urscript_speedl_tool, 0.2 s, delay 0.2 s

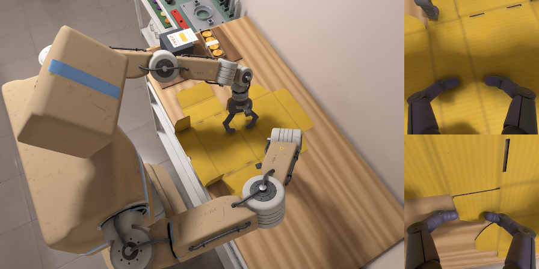R 328 935 339, 16 98 13, -31 -8 95, 45, tips 0 -32 130, 0 30 130. L 209 933 482, 15 87 -48, -96 0 -29, 43, tips 0 30 129, 0 -29 129. Base. Camera 936, 5 90 44, 100 -6 0

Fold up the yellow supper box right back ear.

speedl(in_tool([-0.007, 0.020, -0.070, -0.54, -0.01, 0.01]), a=5) # right
rq_move(189) # right
set_thumb([0.000, 0.007, -0.004]) # right
set_index([0.000, 0.000, 0.000]) # right
speedl(in_tool([0.002, -0.001, 0.001, 0.00, 0.00, 0.00]), a=5) # left
rq_move(163) # left
set_thumb([0.000, 0.000, 0.005]) # left
set_index([0.000, -0.004, 0.005]) # left
set_base([0.000, 0.000, 0.00])
